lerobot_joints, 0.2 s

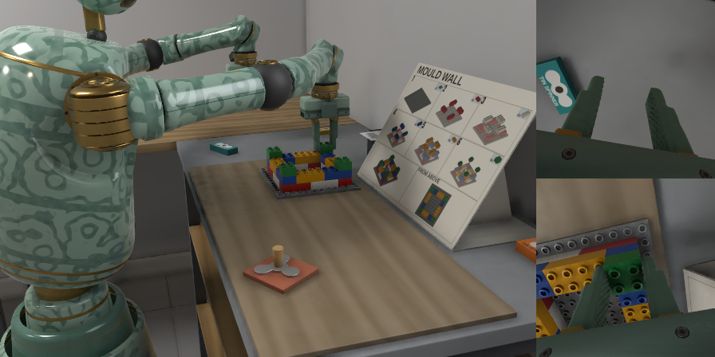R joints 107 -7 -89 42 126 -112 3, 640 17 73, 1 0 -100, 99 -14 1, 30. L joints 105 59 -78 91 135 -126 -21, 560 366 115, 0 -1 -100, 99 -14 1, 41. Torso joints 186. Base. Camera 64 -1149 459, 32 88 -34, 93 -35 -3
{"right_j1.pos": 107.4, "right_j2.pos": -6.5, "right_j3.pos": -88.5, "right_j4.pos": 41.6, "right_j5.pos": 126.3, "right_j6.pos": -112.2, "right_j7.pos": 2.9, "right_grip.pos": 28, "left_j1.pos": 104.9, "left_j2.pos": 58.6, "left_j3.pos": -77.5, "left_j4.pos": 90.9, "left_j5.pos": 134.5, "left_j6.pos": -126.3, "left_j7.pos": -21.0, "left_grip.pos": 38, "t1.pos": 186.2, "forward.pos": 0.0, "left.pos": 0.0, "turn_left.pos": 0.0}

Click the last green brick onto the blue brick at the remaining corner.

{"right_j1.pos": 107.3, "right_j2.pos": -6.2, "right_j3.pos": -88.6, "right_j4.pos": 42.4, "right_j5.pos": 126.2, "right_j6.pos": -112.0, "right_j7.pos": 3.3, "right_grip.pos": 38, "left_j1.pos": 104.9, "left_j2.pos": 58.6, "left_j3.pos": -77.5, "left_j4.pos": 90.9, "left_j5.pos": 134.5, "left_j6.pos": -126.3, "left_j7.pos": -21.0, "left_grip.pos": 38, "t1.pos": 186.2, "forward.pos": -0.1, "left.pos": 0.0, "turn_left.pos": 0.0}
